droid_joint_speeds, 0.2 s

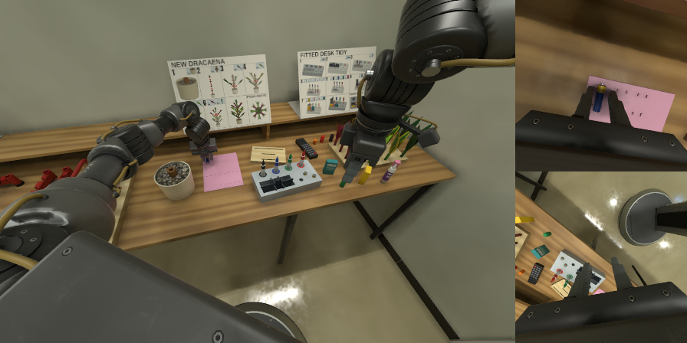R joints 127 8 -109 101 -69 33 93, 480 -59 313, 0 0 -100, -100 0 0, 36. L joints 67 42 -65 53 -74 -28 -54, 642 500 20, 21 15 -97, 58 -82 0, 28. Torso joints 674. Base. Head 22 47. Camera 124 30 630, 63 25 -73, 37 -93 0

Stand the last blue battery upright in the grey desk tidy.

[0.00, 0.00, 0.00, 0.00, 0.00, 0.00, 0.00, 0.67, 0.00, 0.00, 0.00, 0.00, 0.00, 0.00, 0.00, 1.00, 0.000, 0.000, 0.000, 0.00, 0.00, 0.00]
